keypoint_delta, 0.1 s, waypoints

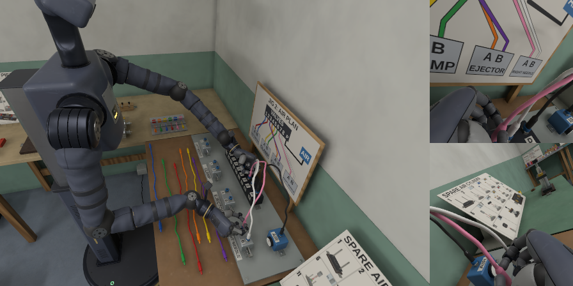R 147 749 458, 93 33 17, 20 -7 -98, 1, tips 18 34 106, 19 56 108, 6 45 63, -10 43 56, -22 42 51. L 192 746 696, 8 48 -87, -100 1 -8, 0, tips 19 -36 106, 19 -56 108, 7 -45 63, -10 -43 56, -22 -42 51. Base. Camera 843, 3 63 78, 100 -4 0

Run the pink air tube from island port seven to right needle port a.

R500506501501501494499502503t500509495i502491495m500500501r500500501l500500500 L499505503495501499504501500t503482490i504518486m500501501r500500500l501500501 B500500500
